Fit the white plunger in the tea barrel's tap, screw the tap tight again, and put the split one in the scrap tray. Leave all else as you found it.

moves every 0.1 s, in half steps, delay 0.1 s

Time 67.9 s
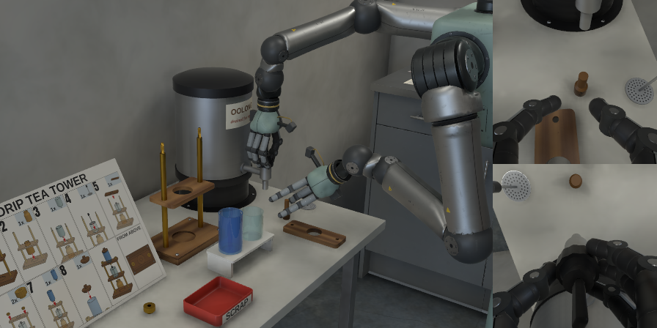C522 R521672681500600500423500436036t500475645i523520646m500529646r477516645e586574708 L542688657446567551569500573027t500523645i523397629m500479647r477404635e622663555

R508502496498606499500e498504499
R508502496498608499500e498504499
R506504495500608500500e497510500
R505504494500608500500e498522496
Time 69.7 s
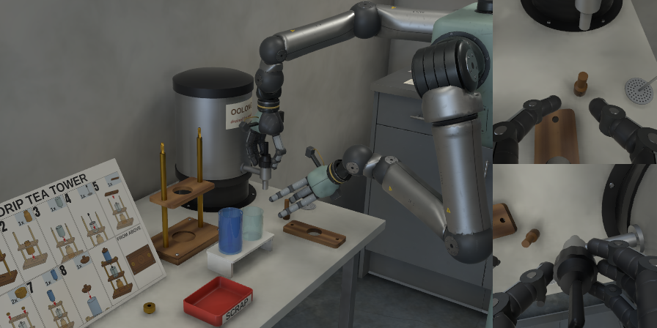C522 R521672681500600500428500570040t500472645i523521646m500530646r477517645e585578707 L542688657446567551569500573027t500523645i523397629m500479647r477404635e622663555

R503498502502400501500t500493499i500510500m500507500r500512501e499472492
R503498500500398500500t500494499m500504500r500511501
R504496498500396500500t500498500m500501500r500507501
R504498498502396501500m500499501
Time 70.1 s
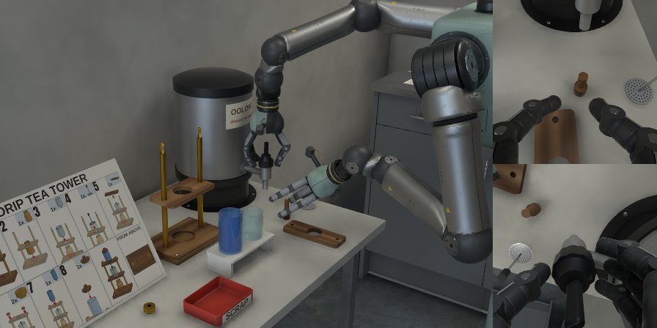C522 R520672681500600500400500508053t500466644i523530646m500537646r477528646e585572706 L542688657446567551569500573027t500523645i523397629m500479647r477404635e622663555

R503498500502396501500m500498500e497470483
R503498500501394498500m500497500
R503496500501398498500m500497500
R501498498500398500500m500497500e499494494
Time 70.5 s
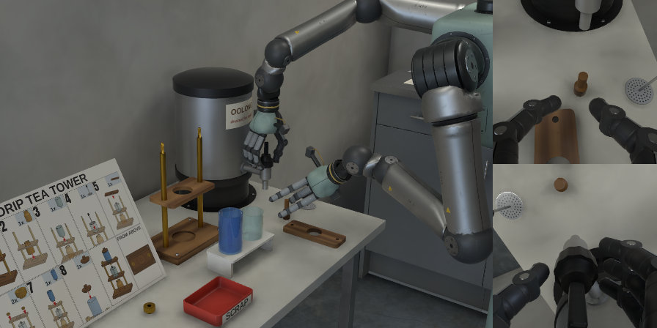C522 R521672681500600500431501427052t500465645i523532646m500535646r477532646e585565703 L542688657446567551569500573027t500523645i523397629m500479647r477404635e622663555

R503498500502396501500e500500500
R502498501502396501500m500499500e500504503
R503498500500396500500e498504499
R503500500500396500500e498506499
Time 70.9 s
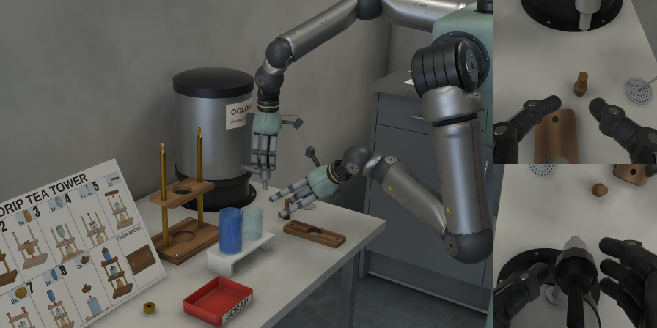C522 R521672681500600500493500400050t500465645i523532646m500533646r477532646e585565703 L542688657446567551569500573027t500523645i523397629m500479647r477404635e622663555

R503500500502396501500e498502496
R503498500503396500500e498504496
R503496500503396500500e498502496
R504498498500396500500e498504499
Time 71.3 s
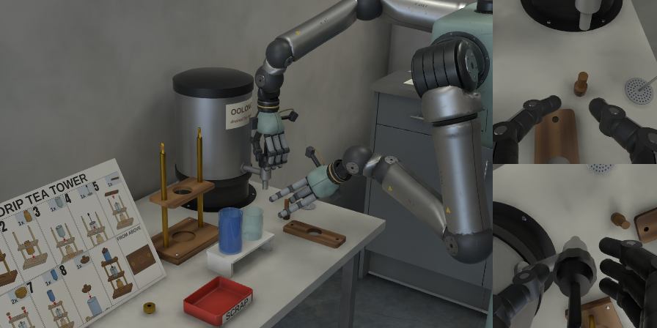C522 R521672680500600500573500432050t500465645i523532646m500533646r477532646e585565703 L542688657446567551569500573027t500523645i523397629m500479647r477404635e622663555

R503500500500396500500e498502496
R503500500500402500500e498502496
R503498500500440500500
hold
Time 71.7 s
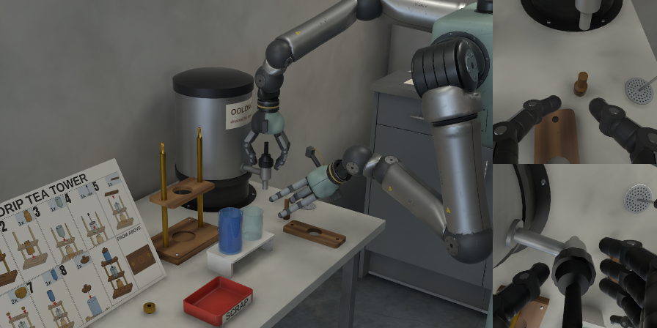C522 R521672680500600500600500498050t500465645i523532646m500533646r477532646e585565703 L542688657446567551569500573027t500523645i523397629m500479647r477404635e622663555

hold
hold
Rt500503500i500497500m500497500r500497500
R500498500t500507500i500494500m500493500r500494500
R498498499t500510500i500490500m500490500r500490500
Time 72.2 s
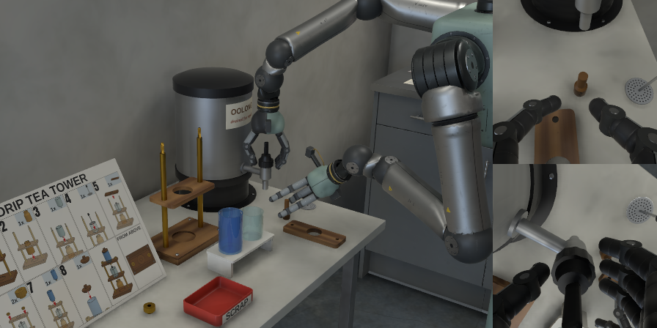C522 R521672680500600500600500501045t500467645i523530646m500530646r477530646e585565703 L542688657446567551569500573027t500523645i523397629m500479647r477404635e622663555

R498498499t500502500i500499500m500499500r500499500
Rt500507498i500498499m500497499r500498499
R500498500502502501500t500514495i500495498m500491497r500495498
R500498500500522500500t500520493i500491498m500488497r500491498
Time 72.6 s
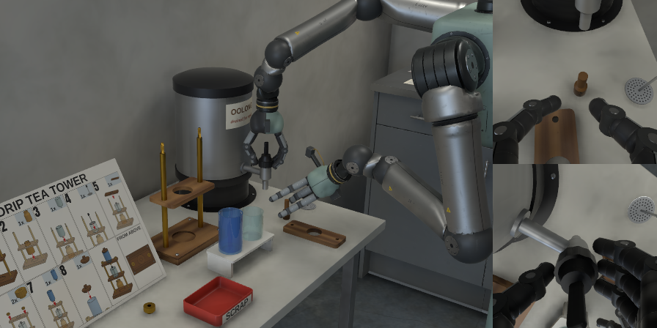C522 R520672680500600500600500500038t500474644i523525645m500529647r477525645e585565702 L542688657446567551569500573027t500523645i523397629m500479647r477404635e622663555

R502498501500548500500m500487497
R504498505499576502500t500518494i500492499m500483496r500493499
R506498505499598502500t500516495i500495499m500482496
R506498505500608500500t500517495i500495499m500481496
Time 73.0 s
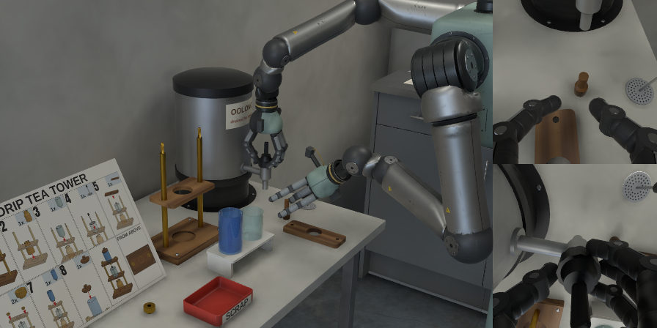C522 R520672681500600500586500449036t500476643i523519645m500530647r477517644e585569705 L542688657446567551569500573027t500523645i523397629m500479647r477404635e622663555

R506498505500610500500t500518494i500495499
R508500503499610502500t500520493i500494499m500480495r500496499
R508500503499610502500m500479495r500495499e503516510
R508500503498610499500e500504497
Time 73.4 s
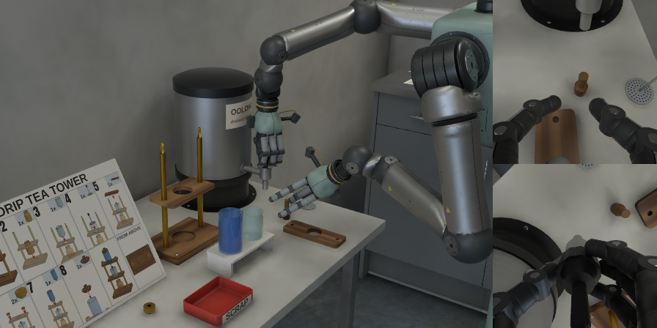C522 R520672681500600500521500402036t500477644i523518645m500530647r477517645e585575707 L542688657446567551569500573027t500523645i523397629m500479647r477404635e622663555

R509500501498610499500t500518494i500494498e500502500
R507500500500608500500e500500497
R508500499500610500500t500516494i500495498m500479495r500496499e500496500
R508500499500610500500e500504500
